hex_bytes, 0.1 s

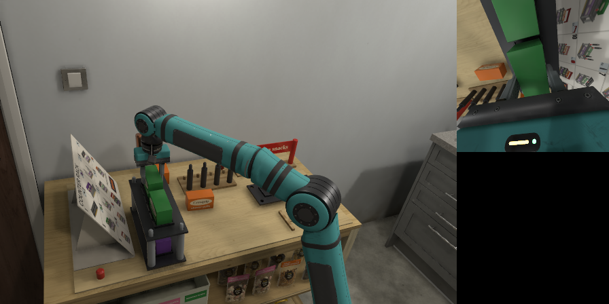R -188 766 1011, 0 100 0, -92 0 -39, 50. Camera 985, 5 53 85, 100 -10 0

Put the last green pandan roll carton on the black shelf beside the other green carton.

7FF7FF8198008008008FF
